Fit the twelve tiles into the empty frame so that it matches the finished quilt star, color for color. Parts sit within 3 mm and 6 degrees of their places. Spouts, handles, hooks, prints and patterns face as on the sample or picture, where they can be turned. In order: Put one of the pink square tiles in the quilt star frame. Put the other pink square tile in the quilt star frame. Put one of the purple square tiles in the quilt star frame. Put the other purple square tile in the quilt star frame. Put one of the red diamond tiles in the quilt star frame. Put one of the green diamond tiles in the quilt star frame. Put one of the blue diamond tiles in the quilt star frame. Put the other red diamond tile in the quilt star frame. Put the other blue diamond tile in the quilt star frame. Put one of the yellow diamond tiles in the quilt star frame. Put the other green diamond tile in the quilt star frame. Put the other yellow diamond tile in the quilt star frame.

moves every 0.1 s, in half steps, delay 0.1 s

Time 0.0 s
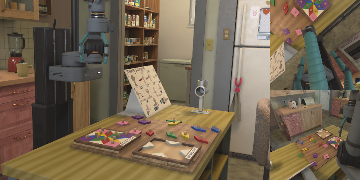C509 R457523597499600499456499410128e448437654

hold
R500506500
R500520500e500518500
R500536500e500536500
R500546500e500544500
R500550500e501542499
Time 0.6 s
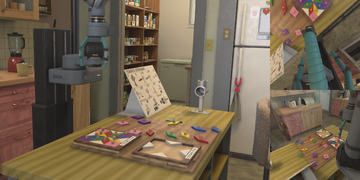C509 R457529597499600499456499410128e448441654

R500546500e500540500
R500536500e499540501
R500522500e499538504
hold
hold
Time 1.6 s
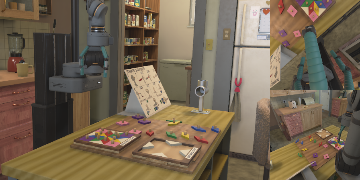C509 R458539597499600499455499410128e448453654

R530544514508516488460
R542560520511524485460
R549572524512528484460
R553578525515530484460
R553580525516530482460
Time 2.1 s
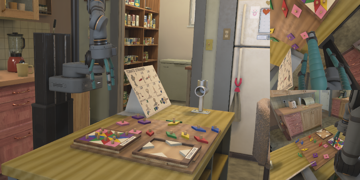C509 R468554602512599508439513422091e450453649

R553584525516530482460
R552584524518528484460
R550584522516526485460
R543578518514524488461
R532566516511518491500
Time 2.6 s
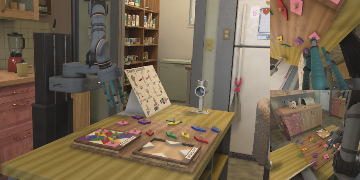C509 R482577609529594519425535444046e454460632

R522552509507512493500
R512536505504506496500
R504522501
hold
hold
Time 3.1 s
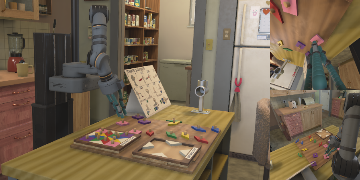C509 R486588611534591522422541452021e457467621

hold
hold
hold
R503502503500502500500
R506506505
R504510504
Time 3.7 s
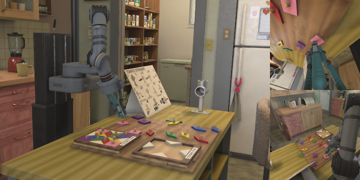C509 R486588611535591521422541453021e457467621

R501514501
R500518500
R500522500
R500518500
R500512500
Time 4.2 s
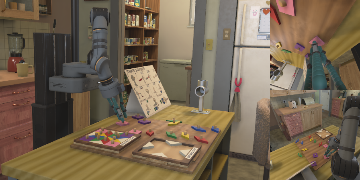C509 R487593611535591521422541453021e458470618

R500508500
hold
hold
hold
R500500500500500500479
hold
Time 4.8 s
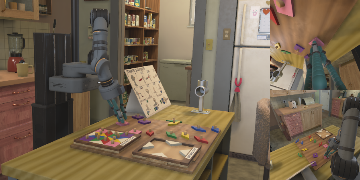C509 R487594611535591521422540453021e459472617

hold
hold
hold
hold
R504488498500502500500
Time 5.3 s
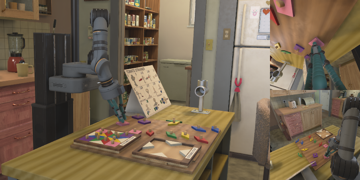C509 R487594611535591521422541453012e459472617

R508468494500504500500
R528460482500510500500
R555462461501520499500
R577470446501528499500
R584480439500530497500
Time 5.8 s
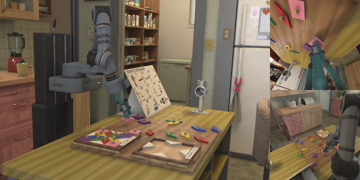C509 R495586605536591517417540462012e461468622

R587486439499532499500
R586488440499532499500
R580490443499530499500
R572494449499526499500
R558496458497522497500
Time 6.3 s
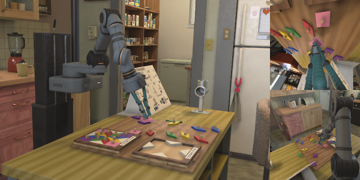C509 R518582589540592507409540486012e471471621

R544496467497518497500
R528498479499512499500
R511500491
hold
hold
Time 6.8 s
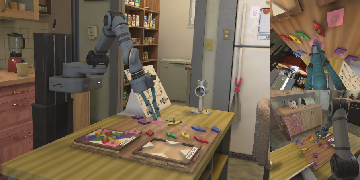C509 R526582583541591501409541496012e476474620

hold
hold
B500497500
B500488500
B500475500
B500461500
